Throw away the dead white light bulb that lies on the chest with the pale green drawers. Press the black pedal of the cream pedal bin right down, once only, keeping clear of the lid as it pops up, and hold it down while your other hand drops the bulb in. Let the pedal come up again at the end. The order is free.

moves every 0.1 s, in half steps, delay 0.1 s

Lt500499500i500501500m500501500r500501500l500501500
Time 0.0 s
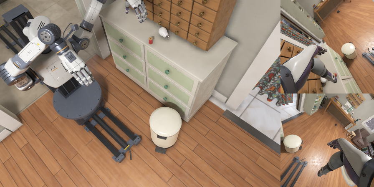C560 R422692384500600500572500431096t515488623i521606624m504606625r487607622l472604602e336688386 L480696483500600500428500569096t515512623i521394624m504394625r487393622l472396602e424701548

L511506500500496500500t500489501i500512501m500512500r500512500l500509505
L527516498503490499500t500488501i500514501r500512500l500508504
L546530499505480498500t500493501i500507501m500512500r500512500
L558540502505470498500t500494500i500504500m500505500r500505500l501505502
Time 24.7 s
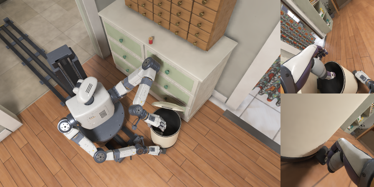C560 R510950358533594504594467501000t521543581i518544623m506544574r490540566l478539559e397884334 L506827363518598496407518532073t515498624i521409625m504409625r488409622l473407608e501773453

R497434486i500501500 L497494492
R491424468i500502501
R487422452i500502501e477462441 L500500500
R482428432i500502501e474456437
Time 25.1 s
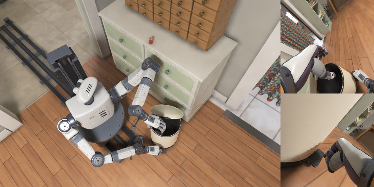C560 R509937353533594504594467501000t521543581i518545624m506544574r490540566l478539559e396879326 L505825361517598495407518533073t515498624i521409625m504409625r488409622l473407608e500772451

R482438428i499502501e475450440
R484454438e479454450
R487472453e486466466
R493488475e490482483
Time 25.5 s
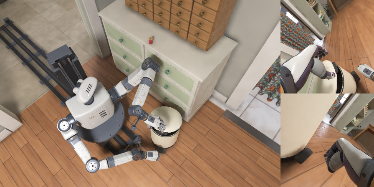C560 R506926341533594504594467501000t521544580i517548624m506544574r490540566l478539559e391870314 L505825361517598495407518533073t515498624i521409625m504409625r488409622l473407608e500772451

Re496492494
Le504506500
R500500500
hold
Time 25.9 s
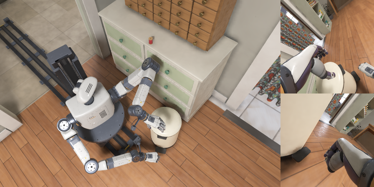C560 R505925338533594504595467501000t521544580i517548625m506544574r490540566l478539559e390867312 L506825361517598495407518533073t515498624i521409625m504409625r488409622l473407608e500772451

hold
hold
hold
hold
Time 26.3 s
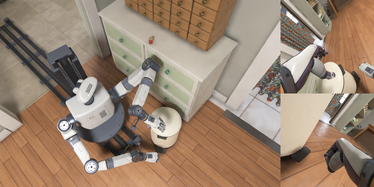C560 R505924338533594504595467501000t521544580i517548625m506544574r490540566l478539559e390867312 L506825361517598495407518533073t515498624i521409625m504409625r488409622l473407608e501773451

hold
hold
hold
hold
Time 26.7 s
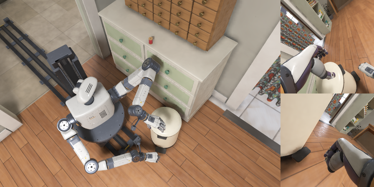C560 R505924338533594504595467501000t521544580i517548625m506544574r490540566l478539559e390867312 L506825361517598495407518533073t515498624i521409625m504409625r488409622l473407608e501773451

done
